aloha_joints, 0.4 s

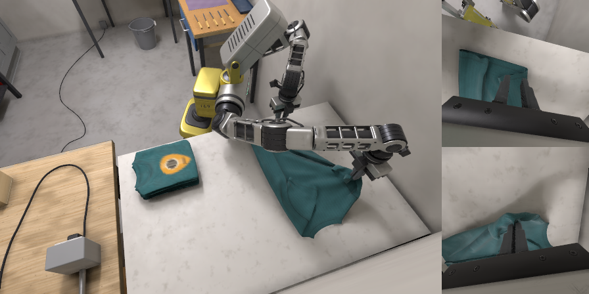R joints -44 145 38 53 -49 97 -25, 521 -377 134, 1 0 -100, 49 -87 0, 3. L joints 126 -6 -90 92 126 -86 34, 272 -117 77, 0 -1 -100, 88 47 -1, 22. Torso joints 147. Base. Camera 165 -817 856, -13 55 -83, 98 18 -3
[2.200, -0.101, -1.563, 1.597, 2.199, -1.496, 0.597, 0.20, -0.763, 2.537, 0.670, 0.924, -0.859, 1.695, -0.444, 0.03, 0.147, 0.000, 0.000, 0.000]

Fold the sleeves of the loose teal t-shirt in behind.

[2.199, -0.101, -1.564, 1.599, 2.198, -1.495, 0.598, 0.20, -0.786, 2.499, 0.691, 0.996, -0.894, 1.643, -0.415, 0.03, 0.148, 0.000, 0.000, 0.000]
